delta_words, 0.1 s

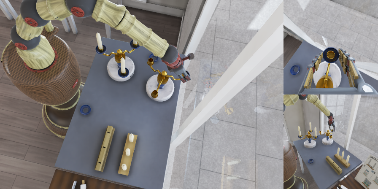R 284 1058 581, 45 88 14, 31 -1 -95, 61. Camera 1247, 4 92 39, 100 -5 0

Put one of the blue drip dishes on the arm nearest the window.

R down 4 close 10
